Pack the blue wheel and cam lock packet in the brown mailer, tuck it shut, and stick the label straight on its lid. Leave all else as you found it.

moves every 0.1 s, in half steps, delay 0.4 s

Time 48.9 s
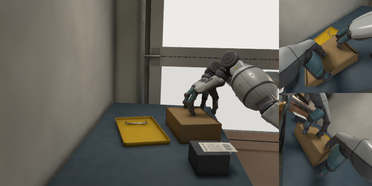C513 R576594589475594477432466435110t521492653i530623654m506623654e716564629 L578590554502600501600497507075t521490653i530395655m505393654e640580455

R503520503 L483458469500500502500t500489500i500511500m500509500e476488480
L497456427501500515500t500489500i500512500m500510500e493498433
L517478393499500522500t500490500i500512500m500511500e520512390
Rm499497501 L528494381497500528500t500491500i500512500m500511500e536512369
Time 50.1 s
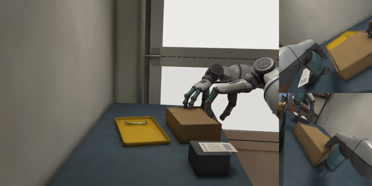C513 R577596589474593475433464435111t521492653i530623655m506625654e717565628 L584582512470595499595530506032t522468653i530415654m506417655e649579412

Rm500495501 L530506390497498528500t500495499i500504499m500502499e574424380
Rm500494501 L524506409499500522500t500501500i500499500m500499500e560430405
L514504440498500516500i500499501e539450439
L507506473i500498501
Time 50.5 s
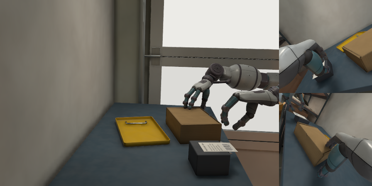C513 R577596589473593475433464435111t521492653i530622655m506625654e717565628 L590583487449586498586551505026t522465653i530418654m506419654e664569381

hold
Rm500494501
hold
Rm500493501
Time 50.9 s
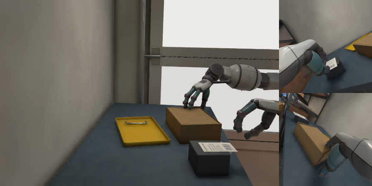C513 R577596589473593475433464435111t521492653i530623654m506624654e717565628 L595583470437578497578563504027t522465653i530418655m506418654e677555361

hold
L499500498
hold
Rm499492501
hold
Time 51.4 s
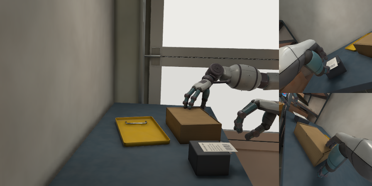C513 R576596589473593475433464435111t521492653i530623654m506624654e717565628 L595583470437578496578563504027t522466653i530418655m506418654e677555360

hold
L485516501500500508500
Rm500492502 L471532501500498516500
Rm500491502 L469548501498498516500
L473554502500500510500e497514514
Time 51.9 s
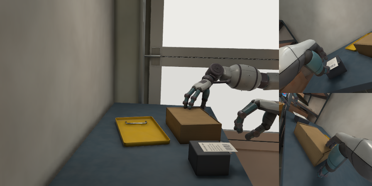C513 R576596589473593475433464435111t521492653i530623654m506624654e717565627 L595583470437578496578563504027t522466653i530418655m506418654e677554360

L471546499e489508510
L469528499500500502500e488504507
L472512497e488502505
Rm500491501 L480506499t500499500i500501500m500501500e491500504
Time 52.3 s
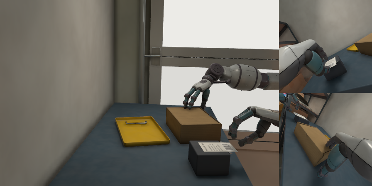C513 R576596589473593475433464435111t521492653i530623654m506624655e717565628 L589590470430572496572570504028t522466653i530418655m506418654e678557362

L490504500t500496500i500505500m500504500
L496498501
Li500505500m500505500
L500498502t499497500i500505500m500505500
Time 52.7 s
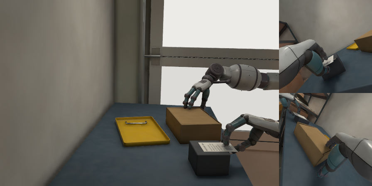C513 R576596589473593475433463435111t521492653i530623654m506624655e717565627 L584596469429570495570571504028t522466653i530418655m506418654e676558363

Rm500491500 L498498501i500505500m500505500
L498498500t500497500i500505500m500505500
L498498500t500497500i500505500m500505500
Lt500497500i500505500m500505500
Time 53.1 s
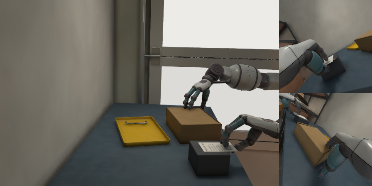C513 R576596589473593475433463435111t521492653i530623654m506624655e717565627 L583595469429571496570571504019t522462653i530424655m506423654e675558363

L500498502t500497501i500506500m500505500
L500498502t500497501i500505500m500505500
Rm500490501 Lt500496500i500501499m500504500
L498500501t500493499i500500499m500500499
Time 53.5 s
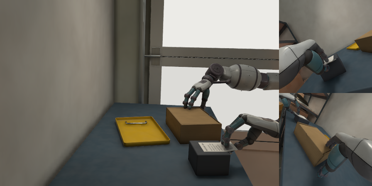C513 R576596589473593475433464435111t521492653i530623654m506624654e717565627 L583595469429571496570571504009t521459653i530430655m506429654e675558363

Lt500493499m500500499
Lt501494498i500506498m500504498
Lt501491497i499511497m500507498
L502494500t502487495i499514495m500509497
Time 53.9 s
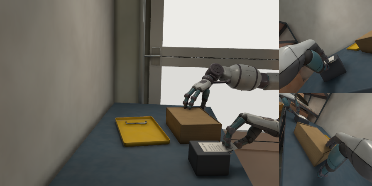C513 R576596589473593475433464435111t521492653i530623654m506624654e717565627 L583594469429571496570571504004t521457654i530433655m506433655e675557363

L508482502
L516466502t502487496
L524448502
Rm500489502 L530424503e499486487
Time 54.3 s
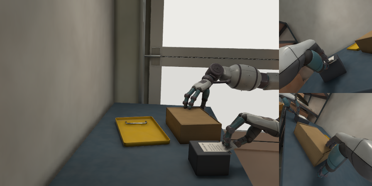C513 R576596589473593475433464435111t521492653i530623654m506624654e717565628 L583594469429570496570571504000t521452653i530434655m506434655e675558363

L531404507e492490492
L522402528500498498500e481514518
L510416554e468546556
L486444583500496498500e451572595
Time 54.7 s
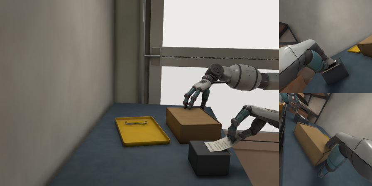C513 R576596589473593475433464435111t521492653i530623654m506624654e717565627 L587585469429571496571571504000t521451652i530436654m505435655e676556362

L468478601500496498500e442582622
L457492611502496499500e440576632
L457498611503496497500e444564633
L457498611501496496500e446550633
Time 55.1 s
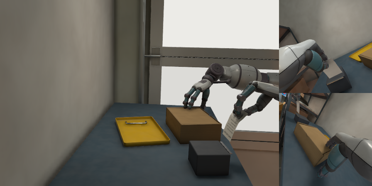C513 R576595589473593475433464435111t521492653i530623654m506623655e717565627 L591566477430571495571570506000t521451652i530436654m505435655e672559366

L457498609501496496500e448538630
Rm500490500 L457498609503496497500e451528626
R502514500 L456498609503496497500e456520623
L457498609e461512622
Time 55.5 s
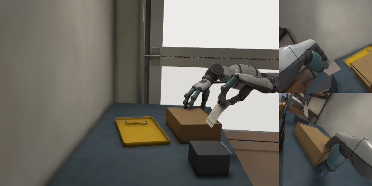C513 R576596589473593475433463435111t521492653i530623654m506623655e717565628 L582564500432573494573568509000t521451652i530436654m505435655e660575393

L457496611502498499500e463504619
L457500609503496497500e466496617
L458498605503496497500t501488496m501507496e467490611
L464500590503498497500e476488593
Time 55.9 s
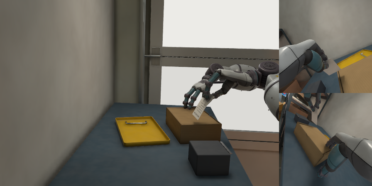C513 R576596589473593475433464435111t521492653i530623654m506623654e717565627 L573564523434575492574566512000t521451652i530436654m505435655e650582421

L473500572e483490570
L484500539
Rm500489501
L499502498500500500500
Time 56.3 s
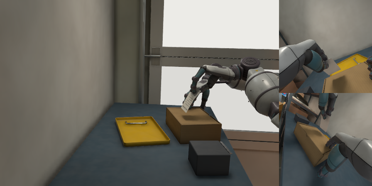C513 R576596589473593475433464435111t521492653i530623654m506624654e717565628 L565563546436576491575565515000t521451652i530436654m505435654e642581446

hold
hold
Rm500489502 L498512501498502500500
L494524501496504499500
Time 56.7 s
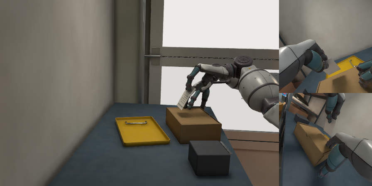C513 R576596589473593475433464435111t521492653i530623654m506624654e717565628 L562563553436577491575564516000t521451652i530436654m505435654e640580456

L492534498496506499500
L494538499496506499500
Rm500488501 L504542501496504499500e506504485
L512540503e509504488
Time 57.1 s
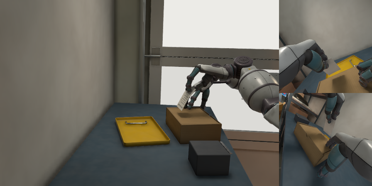C513 R576596589473593475433464435111t521492653i530623654m506624654e717565628 L562564553436577491575564515000t521451652i530436654m505435654e640580456

L519536505e516508494
L523536506t500488496e519510496
L525536506i500510496
L524534504
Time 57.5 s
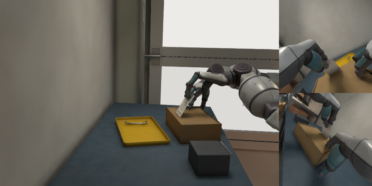C513 R576596589473593475433463435111t521492653i530623654m506623655e717565627 L562573553437577490576564510000t521451652i530436654m505435654e641581452

L524536504
L521536505
Rm501489501 L518530504
L512524503t500491497i499507497m501505497e507502498
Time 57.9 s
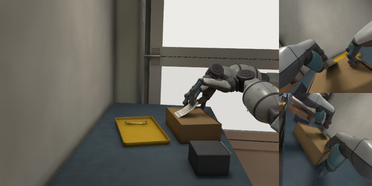C513 R576596589473593475433463435110t521492653i530623654m506623655e717565627 L567580554436577491576564510000t521452652i530436654m505435654e645583451

L506514501t500497499i500503499m500502499
Lt500501500i500499500m500499500
hold
Lt500501500i500499500m500499500
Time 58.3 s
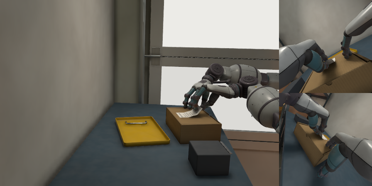C513 R576596589473593475433463435110t521492653i530623654m506623655e717565627 L571586554436577491576564510000t521452652i531436654m505435654e649585450

Lt500501500i500499500m500499500
Lt500503500i500497500m500497500
Rm500489500 Lt500507500i500492500m500492500
Lt500509500i500492500m500492500
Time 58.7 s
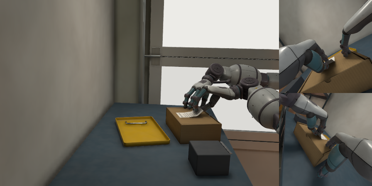C513 R576596589473593475433463435111t521492653i530623654m506623655e717565627 L572588554436577491576564510000t521453653i531435654m505434654e650585450

Lt500509500
Li499497500
Rm499489501 Lt500505500
Lt500504501
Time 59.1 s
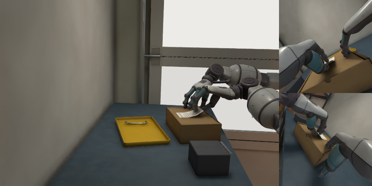C513 R576596589473593475433463435111t521492653i530623654m506623654e717565627 L572588554436577491576564510008t521457653i531430654m505429654e650585450

hold
hold
Lt500502501
hold
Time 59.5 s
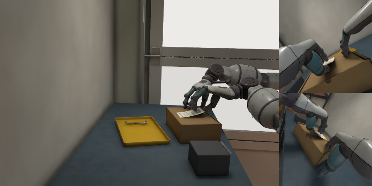C513 R576596589473593475433463435111t521492653i530623654m506623654e717565627 L572587554436577491576564510017t521463652i530425654m505425654e650585450

Rm500489501 L498502501500500498500t501505501i500497500m501497500
Rm501489502 L491496502501498488500
L484490500503498478500t501507501i500496500m500496500
L477488501504498466500t500508501i500496500m500496500
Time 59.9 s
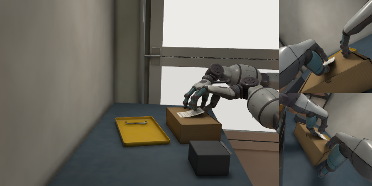C513 R576596589473593475433464435111t521492653i530623654m505623654e717565627 L572587554436577491576564510017t521463653i530425654m505425654e650585450

L473492500506500456500e490494533
L472496497508500450500t500507500i500495500m500495500e474486531
L472502497508500450500t500504500i500497501m500497500e448474518
L474504498508500450500t500506499i500495500m500495500e428464508
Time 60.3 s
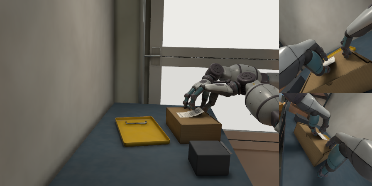C513 R576596589473593475433463435111t521492653i530623654m506624655e717565627 L570586554446583491583555512026t522468654i530422654m506422654e649584452

L476506498507502452500t500503499i500497500m500497500e426460501
Rm500489501 L480506499505502460500t500505499i500495500m500495500e437464497
L484506500505500468500e450468496
L489510502504500476500t501504500i500495500m500496500e465478494
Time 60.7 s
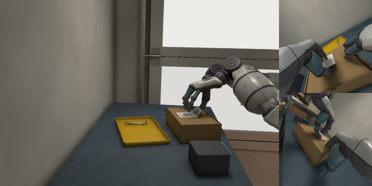C513 R576596589473593475433463435111t521492653i530623654m506624655e717565627 L566587554478597496596522514038t521475654i530417655m506417654e644581458

L496512501504500484500t501503500i500496500m500496500e479486495
L512510503502500490500t501506500i500494500m500493500e497500497
L524508504502500492500t501508500i500490500m500492500e511508498
L540510505t501508500i500492500e520514501
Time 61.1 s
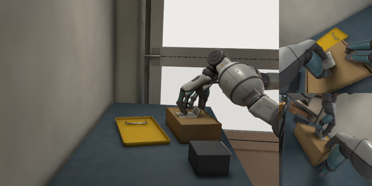C513 R576596589473593475433463435110t521492653i530623654m506623655e717565627 L563589553505600500599495515048t521480653i530412655m506412654e630574457

Rm500489500 L550510508500500498500t500503500i500496500e525516500
L554512505t500497500e525518498
L553512502t499494500i500502500
L554512498i500505500
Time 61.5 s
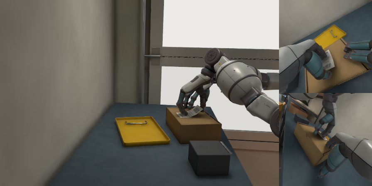C513 R576596589473593475433463435110t521492653i530623654m506623655e717565627 L566589554511599502598489514064t522486653i530401654m506404654e628572457

L551512500t500497500i500506500
Rm500489501 L538510515i500507500e512506511
L518510529t500499500i500509501e488490518
L488508526i500508501e465478508
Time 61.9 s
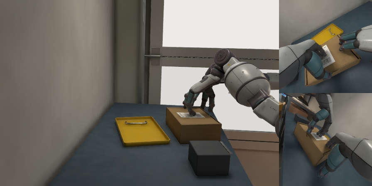C513 R576596589473593475433463435111t521492653i530623654m505624654e717565627 L577589555510599503598490514066t521485653i530396654m506402654e633576456

L460508511i501505501e463476499
L449508498e472482497
L446506493i501495501
L446506493i500493501m500498501
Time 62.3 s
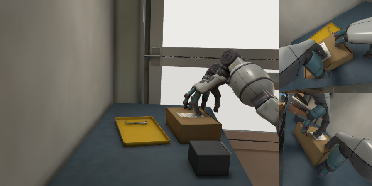C513 R576596589473593475433464435111t521492653i530623654m505624654e717565627 L583589558510599503598490515061t521483653i529403654m506402654e634577457

Rm501488501 L444506493i500491500m500497501
L444506493i500490500
L446508493i500490500
L454508493i500491500m500497501
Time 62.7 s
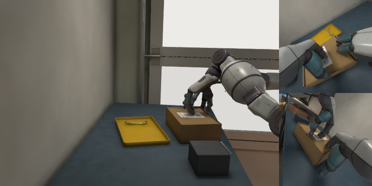C513 R576596589473593475433464435111t521492653i530623654m505624654e717565628 L573589558511599502598488514056t521483653i530410655m506403654e628572457

Rm501488501 L464508496i500491500e486490497
Rm501488502 L478508497i500492501m500497501e491492496
hold
Li499494501m500497501
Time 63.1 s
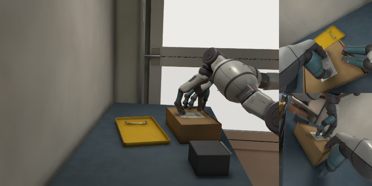C513 R576596589473593475433464435111t521492653i530623654m506624654e717565628 L563589556512599502598488514058t521483653i530405654m506403654e624569457

Rm500488501 L496510499m500497500
R502510500 L496506499t500501500i499493500m500496500
R500486500 L496482499t500505501i500489500m500492500
R500458502t500499500i500501500m500489501 L499450494t500508500i500485499m500488499
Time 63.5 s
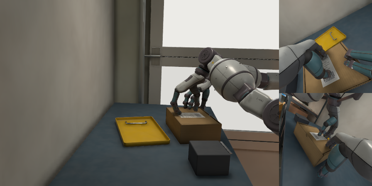C513 R576596589473593475433464435111t521492653i530623654m506623655e717565627 L559589556511599502598489514061t521483653i530401655m506402655e622567457

R491422504501506496500t500496499i500505500m500500501e484484523 L515420479497500514500t500511500
R484402508500512498500t500494499i500506500m500514500e478484524 L535414459495500530500t500511500i500494500m500492500
R473400510500520498500m500516499e471488520 L554432437494500544500t500512500i500495500m500493500
R459406515500528500500 L559452424492500550500t500511500i500494500m500491500
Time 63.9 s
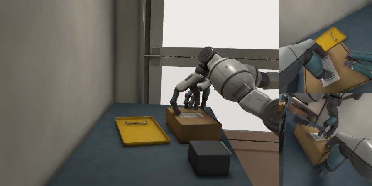C513 R577593589474594476432465435106t521492653i530623654m506614656e717565628 L559586556512599502598488514071t521485653i530393655m506396655e621568457

R459424515500528500500i500501500 L556472429491502545500t500511500i500492500m500490500e505500411
R466444512500522498500m500502499 L542482446494502535500t500511499i500494501m500489500e500496430
R480468507500512500500 L523490471495500519500t500509498i500496500m500490500
Li500494499
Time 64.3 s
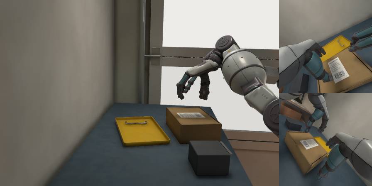C513 R572573592473594479425465443119t521486652i530629654m506627656e712561633 L566569546487599499598513514095t521499653i530383654m506384654e619566449

hold
Lt501501500
R500502500
R500502500
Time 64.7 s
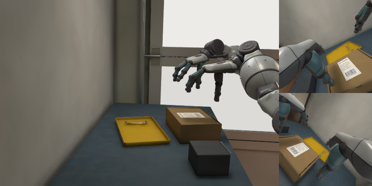C513 R566563594471594482418466454119t521486652i530630653m506630654e705561635 L572565536466594496593534513118t521512652i530375655m506371654e619566434

L500504498
hold
hold
hold
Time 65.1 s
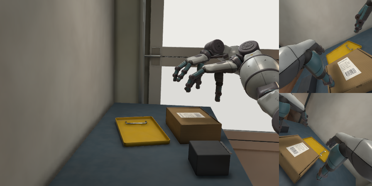C513 R566563594470594482418465454119t521486652i530630654m506630654e706561635 L572565536466594496593534513119t521514652i530370653m506370654e619566435

hold
hold
hold
hold
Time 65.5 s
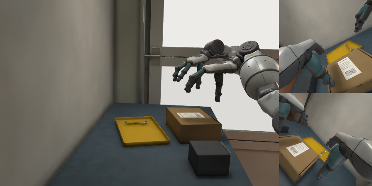C513 R566563594470594482418465454119t521486652i530630654m506630654e706561635 L572565536466594496593534513119t522514652i530370653m506370654e620566434

hold
hold
hold
hold
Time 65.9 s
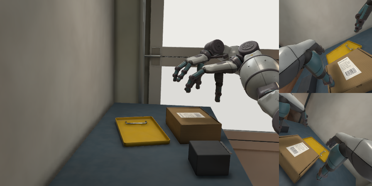C513 R566563594470594482418466454119t521486652i530630654m506630654e706561635 L572565536466594496593534513119t522514652i530370653m506370654e620566434

hold
hold
hold
hold
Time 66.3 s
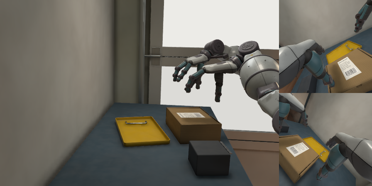C513 R566563594470594482418466454119t521486652i530630654m506630654e706561635 L572565536466594496593534513119t522514652i530370653m506370654e620566434

done
